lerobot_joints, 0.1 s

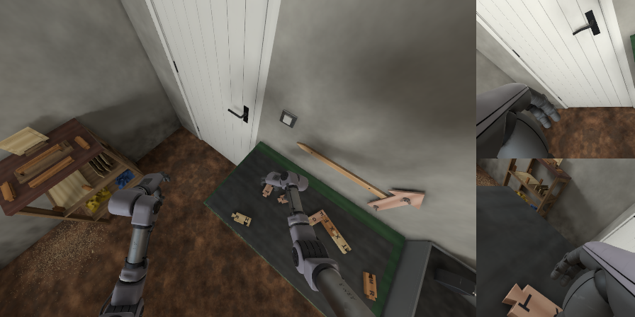R joints 18 1 61 36 -63 -72, 505 -183 936, 0 0 -100, 51 86 0, 65, tips 14 7 124, 24 87 125, 5 87 126, -11 40 66, -27 38 59. L joints -8 17 123 13 -77 10, 431 331 1152, 0 0 -100, -100 0 0, 66, tips 15 -6 124, 24 -87 125, 5 -87 125, -11 -40 66, -27 -38 59. Torso joints 753. Base. Head 0 63. Camera 224 0 1847, 46 0 -89, 0 -100 0
{"right_j1.pos": 17.8, "right_j2.pos": 0.9, "right_j3.pos": 60.8, "right_j4.pos": 36.5, "right_j5.pos": -62.9, "right_j6.pos": -72.0, "right_grip.pos": 68, "right_thumb_x.pos": 14.5, "right_thumb_y.pos": 6.8, "right_thumb_z.pos": 124.2, "right_index_x.pos": 24.1, "right_index_y.pos": 86.7, "right_index_z.pos": 125.4, "right_middle_x.pos": 5.0, "right_middle_y.pos": 86.8, "right_middle_z.pos": 125.5, "right_ring_x.pos": -11.3, "right_ring_y.pos": 40.1, "right_ring_z.pos": 65.8, "right_little_x.pos": -27.1, "right_little_y.pos": 37.8, "right_little_z.pos": 59.2, "left_j1.pos": -8.0, "left_j2.pos": 17.3, "left_j3.pos": 122.6, "left_j4.pos": 12.8, "left_j5.pos": -76.6, "left_j6.pos": 9.6, "left_grip.pos": 69, "left_thumb_x.pos": 15.2, "left_thumb_y.pos": -6.2, "left_thumb_z.pos": 124.1, "left_index_x.pos": 24.1, "left_index_y.pos": -86.7, "left_index_z.pos": 125.4, "left_middle_x.pos": 5.0, "left_middle_y.pos": -87.2, "left_middle_z.pos": 125.4, "left_ring_x.pos": -11.3, "left_ring_y.pos": -40.4, "left_ring_z.pos": 65.5, "left_little_x.pos": -27.0, "left_little_y.pos": -37.6, "left_little_z.pos": 59.3, "t1.pos": 753.2, "forward.pos": 0.0, "left.pos": 0.0, "turn_left.pos": 0.0, "pan.pos": -0.1, "tilt.pos": 63.0}

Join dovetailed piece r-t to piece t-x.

{"right_j1.pos": 17.8, "right_j2.pos": 0.9, "right_j3.pos": 60.7, "right_j4.pos": 36.7, "right_j5.pos": -62.7, "right_j6.pos": -72.1, "right_grip.pos": 67, "right_thumb_x.pos": 14.6, "right_thumb_y.pos": 7.3, "right_thumb_z.pos": 124.2, "right_index_x.pos": 24.0, "right_index_y.pos": 86.9, "right_index_z.pos": 125.3, "right_middle_x.pos": 5.0, "right_middle_y.pos": 86.3, "right_middle_z.pos": 125.6, "right_ring_x.pos": -11.5, "right_ring_y.pos": 40.1, "right_ring_z.pos": 65.8, "right_little_x.pos": -27.1, "right_little_y.pos": 37.7, "right_little_z.pos": 59.3, "left_j1.pos": -8.0, "left_j2.pos": 17.3, "left_j3.pos": 122.5, "left_j4.pos": 12.7, "left_j5.pos": -76.6, "left_j6.pos": 9.5, "left_grip.pos": 69, "left_thumb_x.pos": 15.3, "left_thumb_y.pos": -6.1, "left_thumb_z.pos": 124.1, "left_index_x.pos": 24.3, "left_index_y.pos": -86.5, "left_index_z.pos": 125.4, "left_middle_x.pos": 5.0, "left_middle_y.pos": -86.8, "left_middle_z.pos": 125.4, "left_ring_x.pos": -11.5, "left_ring_y.pos": -40.3, "left_ring_z.pos": 65.0, "left_little_x.pos": -27.1, "left_little_y.pos": -37.6, "left_little_z.pos": 59.4, "t1.pos": 753.1, "forward.pos": -2.0, "left.pos": -1.6, "turn_left.pos": -0.1, "pan.pos": 0.0, "tilt.pos": 63.0}
